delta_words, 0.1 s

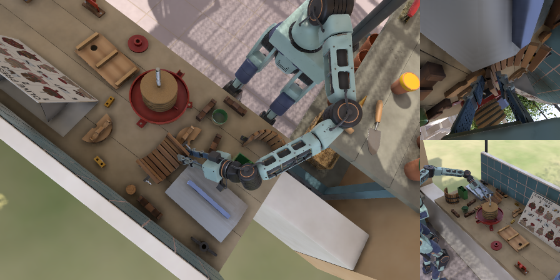R 62 960 191, -69 64 35, -66 -34 -67, 32. Base. Camera 1019, 15 96 25, 99 -16 0

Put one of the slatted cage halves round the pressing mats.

R left 2 down 2 away 2 tipaway 0
